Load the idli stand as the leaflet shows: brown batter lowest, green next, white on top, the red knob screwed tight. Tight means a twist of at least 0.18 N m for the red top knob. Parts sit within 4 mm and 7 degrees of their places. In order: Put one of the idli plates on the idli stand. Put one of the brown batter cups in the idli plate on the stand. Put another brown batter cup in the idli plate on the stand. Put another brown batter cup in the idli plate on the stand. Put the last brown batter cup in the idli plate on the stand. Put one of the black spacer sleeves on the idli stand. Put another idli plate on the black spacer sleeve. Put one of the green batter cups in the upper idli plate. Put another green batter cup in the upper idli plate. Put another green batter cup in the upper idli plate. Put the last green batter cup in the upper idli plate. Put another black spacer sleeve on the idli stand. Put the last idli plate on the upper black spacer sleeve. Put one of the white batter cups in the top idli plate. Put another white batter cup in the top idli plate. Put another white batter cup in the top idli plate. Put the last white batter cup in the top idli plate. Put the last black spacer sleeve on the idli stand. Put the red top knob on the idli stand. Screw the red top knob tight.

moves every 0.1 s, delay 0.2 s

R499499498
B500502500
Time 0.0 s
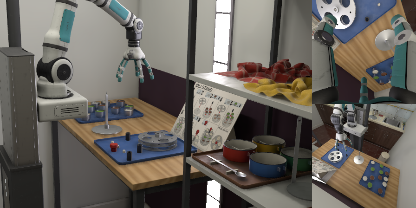C514 R474604781500600500454500589158t500410647i585472647m553573647r447573647l415472647e413497713

B499507500
B499513500
B498520500
B497527500
B496533500
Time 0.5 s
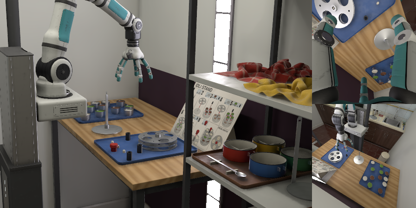C514 R471604785500600500454500589158t500410647i585472647m553573647r447573647l415472647e410497717

R499499500 B496539500
B496544500
B495548500
B494552500
B494556500
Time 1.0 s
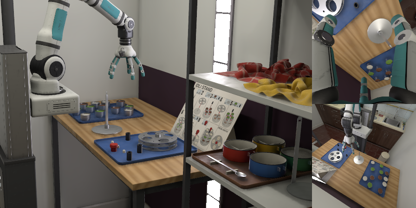C514 R460604804500600500454500589158t500410647i585472647m553573647r447573647l415472647e399497735

B494558499
B494560499
B494561500
B494561500
B494560500
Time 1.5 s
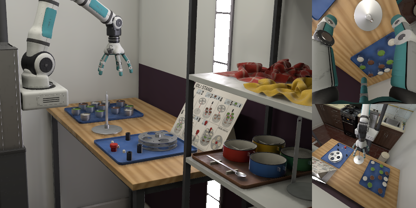C514 R442604830500600499454500589158t500410647i585472647m553573647r447573647l415472647e381497761

B494559500
B494557500
B494555500
B494551500
B495546500
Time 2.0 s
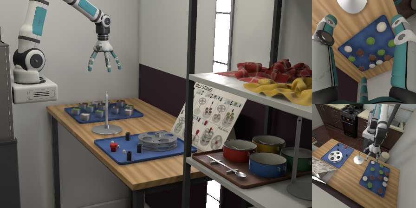C514 R425604856500600499454500589158t500410647i585472647m553573647r447573647l415472647e364497787

B496541500
B496536500
B497530500
B498524500
B498518500
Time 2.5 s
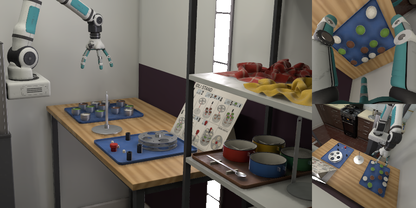C514 R414604874500600499454500589158t500410647i585472647m553573647r447573647l415472647e353497805

B498511500
R499499498
hold
hold
hold
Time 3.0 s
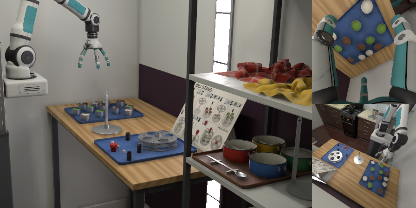C514 R411604878500600500454500589158t500410647i585472647m553573647r447573647l415472647e350497809

hold
hold
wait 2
R500500498
R499505499e500506500
R499513499e500514500
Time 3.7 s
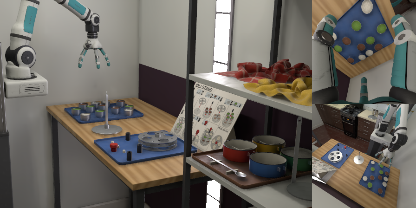C514 R411604878500600499454500589158t500410647i585472647m553573647r447573647l415472647e350497809

R499520498e500520501
R500524498e501522501
R500525498e501522502
R500522499e501521501
R499518499e500520500
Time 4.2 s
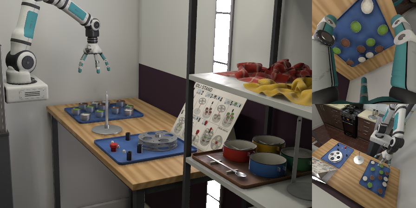C514 R411614878500600499454500589158t500410647i585472647m553573647r447573647l415472647e350507810

R499512499e498519498
Re498511498
hold
hold
hold
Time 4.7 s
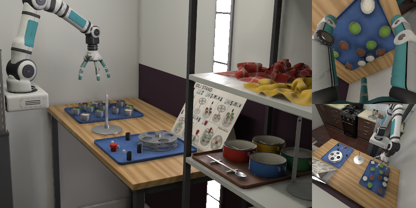C514 R411621878500600500454500589158t500410647i585472647m553573647r447573647l415472647e350514809

hold
R504497485t500502500i498501500m499498500r501498500l502501500
R509494471t500506500i494502500m497495500r503495500l506502500
R514494458t500509500i492503500m495493500r505493500l508503500
R517498451t500510500i491503500m494492500r506492500l509503500
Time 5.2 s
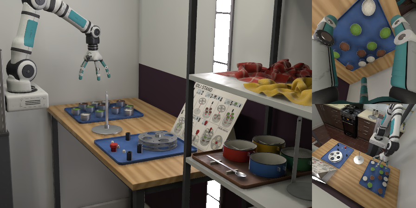C514 R413620873500600500454500589158t500413647i583473647m551570647r449570647l417473647e348513807

R518500447t500509500i491503500m494492500r506492500l509503500
R518501447t500507500i490503500m494492500r506492500l510503500
R518501448t500505500i490503500m494491500r506491500l510503500
R519501448t500505500i490503500m493491500r507491500l510503500
R519502447t500506500i490503500m493491500r507491500l510503500
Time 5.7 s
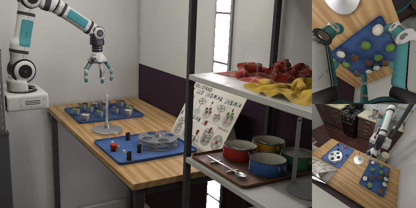C514 R423620846499600500454499589128t500427647i568478647m542557647r458557647l432478647e345511798

R518502448t500507500i490503500m493491500r507491500l510503500
R517501450t500508500i489503500m494491500r506491500l511503500
R516501453t500509500i489504500m494491500r506491500l511504500
R513501460t500509500i489504500m493491500r507491500l511504500
R510501469t500509500i495502500m497496500r503496500l505502500
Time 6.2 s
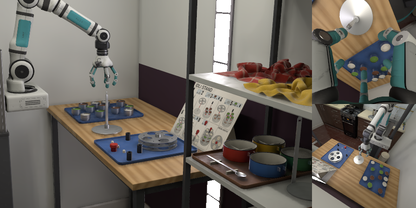C514 R433621820499600501454499589098t500438647i552483647m532544647r468544647l448483647e346511795

R507500478t500508500i495502500m497496500r503496500l505502500
R505500486t500509500
R502499493t500505500
R501499497t500505500
Rt500505499i493502498m496494498r504494498l507502498
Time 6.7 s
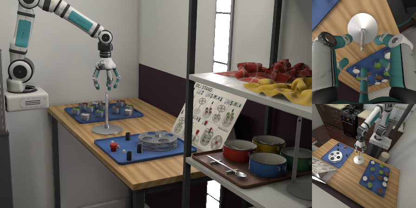C514 R436621809499600500454500589079t500451647i545486647m528538647r472538647l455486647e348511794

Rt500502500i499500500m500500499r500500499l501500500
hold
hold
R499499499
hold
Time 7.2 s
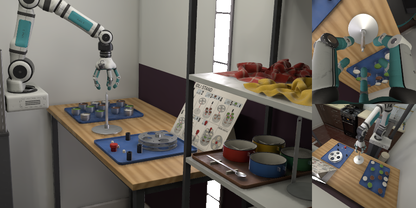C514 R437621809500600500454500589076t500454647i543486647m527537646r473537646l457486647e348511794

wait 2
R501512499
R502525498
R502532499
R501532499
R500527499
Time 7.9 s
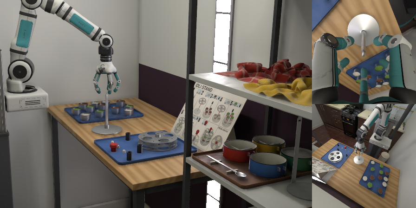C514 R437630809499600500454500589077t500454647i543486647m527537646r473537646l457486647e353512795

R499519499
R498509499
hold
hold
R500499500
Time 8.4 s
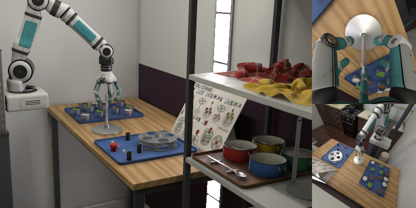C514 R437639809500600500454500589077t500454647i543486647m527537646r473537646l457486647e358514796

hold
R500499499500504499500
R499499499500509499500
R499499499501513500500
R500499499501516500500
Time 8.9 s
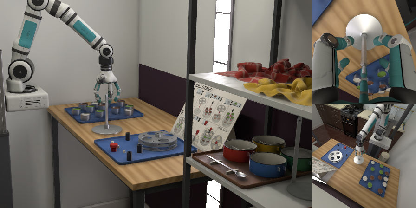C514 R437639809500600500460501592077t500454647i543486647m527537646r473537646l457486647e357514796

R500499499500517500500
R499499500500516500500
R499499500500515500500
R500500499500514500500
R500500499500512500500
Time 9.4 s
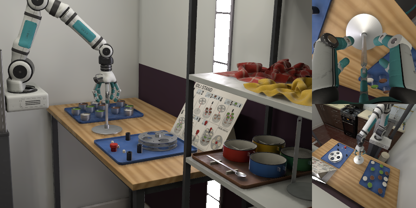C514 R437638809500600500488500599077t500454647i543486647m527537646r473537646l457486647e357514796

R499499499500509500500
R499499500500506500500
R499499500500505500500
hold
hold
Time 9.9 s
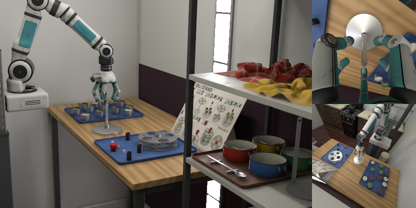C514 R437638810500600500504500600077t500454647i543486647m527537646r473537646l457486647e358514796

R500483498
R502467496500501500500
R509461490500503500500
R518467482500504500500t500503500i498501500m499499501r501499501l502501500
R530480473500505500500t500506500i494502500m497497501r503497501l506502500
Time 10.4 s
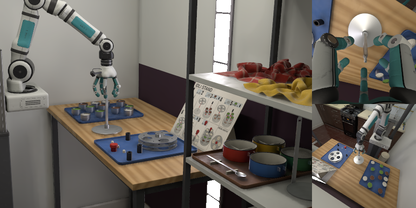C514 R439628808500600500507500600077t500454647i543486647m527537646r473537646l457486647e353512795

R538495466500505500500t500509499i491503499m495494500r505494500l509503499
R541506463500506500500t500510500i489503500m494492500r506492500l511503500
R540510463500506500500t500511500i489503500m494491500r506491500l511503500
R539513463500506500500t500510500i494502500m493490500r507490500l506502500
R538516464500506499500t500505500i495502500m497495500r503495500l505502500
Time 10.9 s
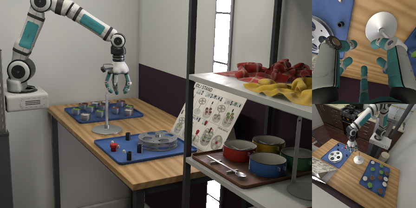C514 R459625791500600500517500599055t500466647i532489647m521530647r479530647l468489647e367517791

R538519465500506499500t500503500i496502500m497495500r503495500l504501500
R537520466499507499500t500504499i494502498m497496498r503496498l506502498
R537522466499507499500t500510496i487504494m492489494r508489494l513504494
R536524467499506499500t500501499i498500499m499499499r501499499l502501499
R535526467500506499500t500497501i503499502m501502502r499502502l497499502
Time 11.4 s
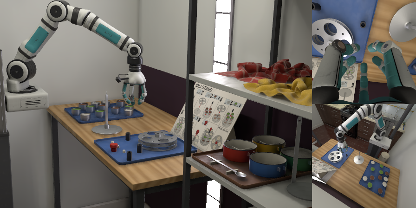C514 R480635773499600500529500596033t500476645i522493645m515520645r485520645l478493645e388529785

R535527468500506499500
R533527470500505499500
R531526473499505499500
R525523478499504499500l499500500
R518520483499503499500i501500500
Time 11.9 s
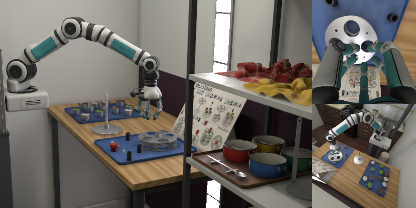C514 R498650757499600500538500592037t500473646i525492647m515522647r484522647l475492647e406550776

R510516491500502499500
R503513497
R500506500
hold
hold
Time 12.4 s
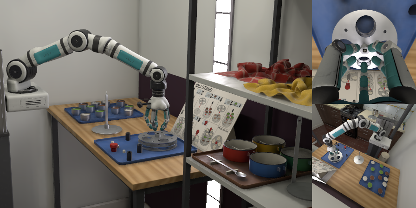C514 R504658752500600500541500591038t500473646i526492647m516522647r484522647l474492647e411559773

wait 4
R498499501
hold
hold
hold
R500506502
R501514503
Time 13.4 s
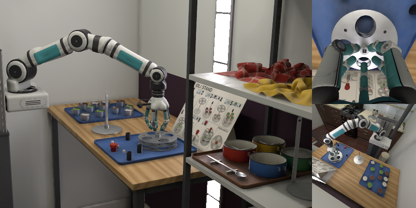C514 R504658752500600500541500591038t500473646i526492647m515522647r484522647l474492647e411559774

R500517502
R500514501t500501500i498500500m499498500r501498500l502500500
R499510500t500505500i495501500m497496500r503496500l505501500
R499506500m497496500r503496500
R498503500t500505500i495502500m497496500r503496500l505502500
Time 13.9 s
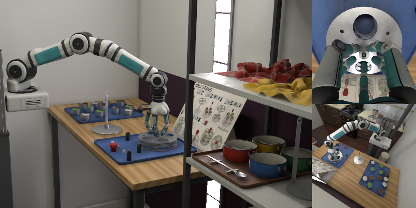C514 R505665753500600500541500591036t500474646i525492647m515521647r485521647l475492647e413563773

Rt500505500i495502500m497496500r503496500l505502500
Rt500505500i495502500m497495500r503496500l505502500
Rt500505500i495502500m500499500r502497500l505502500
Rt500502499i496501498m497496498r503496498l504502498
Rt500507496i488504493m492489493r508489493l512504493
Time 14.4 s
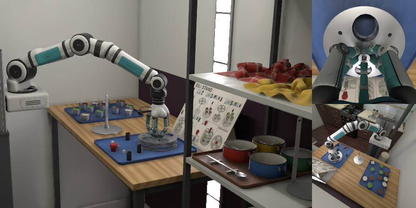C514 R505667753500600500541500591024t500481647i518494648m512517648r488516648l482494648e413563773

Rt500512492i481506488m487482487r512483487l519506488
Rt500514492i479507487m486481486r513482486l521506487
R499490501i480507487
R499476501
R498461501499499499500
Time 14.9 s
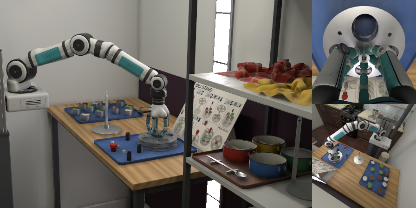C514 R505666753500600500541500591020t500482646i517494646m511515646r489515646l483495646e413563773

R496451503m488483487
R490448508500498500500
R482452515
R475459522500498500500
R468466527500498500500
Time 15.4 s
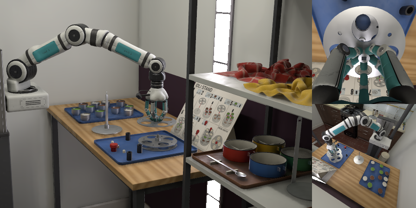C514 R501643756501600500539500592020t500482646i517494646m511515646r489514646l483494646e405549776

R464472530500497501500
R462477532
R462480533501498501500
R461482534501497500500
R460483534500497500500
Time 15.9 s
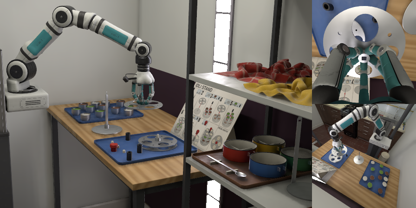C514 R482629771501600500535500594020t500482646i517494646m511515646r489514646l483494646e388529784

R460484534500497501500
R461485534
R461486533501498501500
R460486533500497500500
R460486534500497500500t500514492i481508487m488483488r513484488l521505487
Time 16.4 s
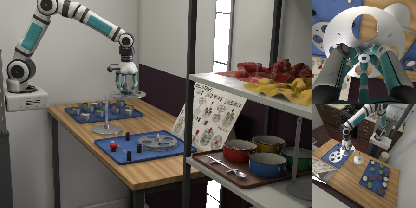C514 R461621789501600500531500595020t500482646i517494646m511515646r489514646l483494646e368517791

R462488534
R463491531501498501500
R468497527
R475505521
R484511513500499501500
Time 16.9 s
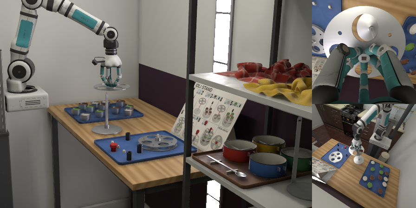C514 R442617806501600500527500596020t500482646i517494646m511515646r489515646l483494646e349512794

R493512505
R498510501
hold
R500500499501500500500
hold
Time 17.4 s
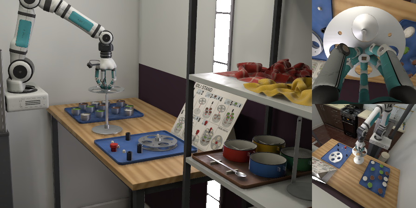C514 R437622810500600499526501597020t500482646i517494646m511515646r489515646l483494646e348512794

hold
hold
R500500499
R500502498500501500500
R499504498
R499504499
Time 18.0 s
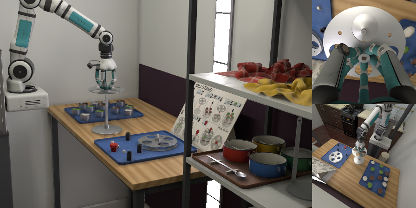C514 R438623810500600500526500596020t500482646i517494646m511515646r489515646l483494646e349512794

R499504499
R499505499
R499505499i481509488m489483489
R500505499
R500505499
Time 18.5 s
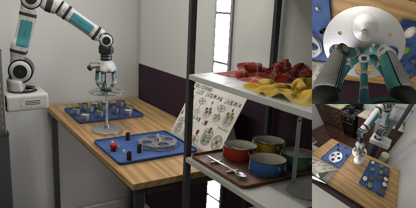C514 R437626810500600500527500596020t500482646i517494646m511515646r489515646l483494646e350512795

R499505499
R499504499
R499504500
R499504500
R499505499
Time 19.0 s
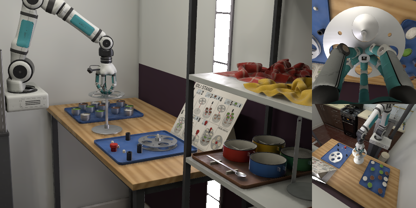C514 R437629810500600500527500596020t500482646i517494646m511515646r489515646l483494646e352512795

R499505499
R499504499
hold
hold
hold
